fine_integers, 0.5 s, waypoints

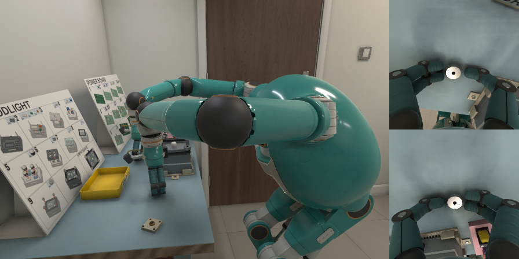R 604 -89 0, 0 0 -100, -21 -98 0, 34, tips 0 -26 129, 12 25 130, -12 24 130. L 521 161 -1, -1 0 -100, 21 -98 0, 34, tips 0 26 130, 12 -25 130, -12 -24 131. Base. Camera 437 776 365, -6 -96 -28, -100 7 -3
60430,-8948,-19,-31221,3283,-1,3355,0,-2600,12917,1151,2481,13039,-1152,2449,13041,52122,16117,-52,31201,3384,-133,3356,0,2603,12961,1152,-2477,13030,-1152,-2449,13051,0,0,0

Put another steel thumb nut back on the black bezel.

60450,-8967,-11,-31210,3294,-4,1711,0,-1600,12917,1152,1877,13046,-1151,1949,13041,52161,16103,-149,31201,3382,-142,2180,0,2098,12958,1152,-1884,13031,-1151,-1950,13050,-11,3,0
